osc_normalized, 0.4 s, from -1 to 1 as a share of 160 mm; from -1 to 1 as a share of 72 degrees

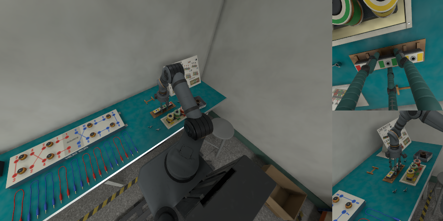R 543 -228 28, 1 0 -100, -50 87 0, 52. Camera 1 126 829, 50 -35 -79, -58 -82 0

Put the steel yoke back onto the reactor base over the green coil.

[-0.002, 0.003, 0.076, 0.001, 0.002, 0.000, 0.33]
